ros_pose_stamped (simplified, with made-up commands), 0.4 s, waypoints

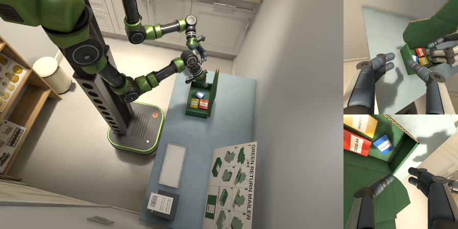R 507 96 1041, 21 41 -89, -65 74 18, 31, tips 0 -24 145, 12 24 146, -12 24 146. L 479 229 1050, 63 -49 -60, -35 -87 35, 26, tips 0 22 146, 12 -21 147, -12 -21 147. Base. Camera 476 -634 2105, -8 40 -91, 97 22 1
right_pose: {position: {x: 0.5071, y: 0.0962, z: 1.0411}, orientation: {x: -0.324, y: 0.916, z: 0.161, w: 0.172}}
right_gripper: {position: 0.0308}
right_thumb: {thumb_x: 0.0000, thumb_y: -0.0240, thumb_z: 0.1450}
right_index: {index_x: 0.0115, index_y: 0.0242, index_z: 0.1463}
right_middle: {middle_x: -0.0115, middle_y: 0.0236, middle_z: 0.1461}
left_pose: {position: {x: 0.4787, y: 0.2291, z: 1.0498}, orientation: {x: 0.890, y: -0.096, z: 0.379, w: 0.236}}
left_gripper: {position: 0.0258}
left_thumb: {thumb_x: 0.0000, thumb_y: 0.0217, thumb_z: 0.1457}
left_index: {index_x: 0.0115, index_y: -0.0210, index_z: 0.1473}
left_middle: {middle_x: -0.0115, middle_y: -0.0214, middle_z: 0.1469}
base: {forward: 0.0000, left: 0.0000, turn_left: 0.000}

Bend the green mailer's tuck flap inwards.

right_pose: {position: {x: 0.5204, y: 0.1058, z: 1.0803}, orientation: {x: -0.111, y: 0.925, z: 0.258, w: 0.255}}
right_gripper: {position: 0.0313}
right_thumb: {thumb_x: 0.0000, thumb_y: -0.0250, thumb_z: 0.1450}
right_index: {index_x: 0.0115, index_y: 0.0242, index_z: 0.1473}
right_middle: {middle_x: -0.0115, middle_y: 0.0236, middle_z: 0.1471}
left_pose: {position: {x: 0.4789, y: 0.2292, z: 1.0497}, orientation: {x: 0.890, y: -0.096, z: 0.379, w: 0.236}}
left_gripper: {position: 0.0257}
left_thumb: {thumb_x: 0.0000, thumb_y: 0.0220, thumb_z: 0.1458}
left_index: {index_x: 0.0115, index_y: -0.0209, index_z: 0.1473}
left_middle: {middle_x: -0.0115, middle_y: -0.0214, middle_z: 0.1470}
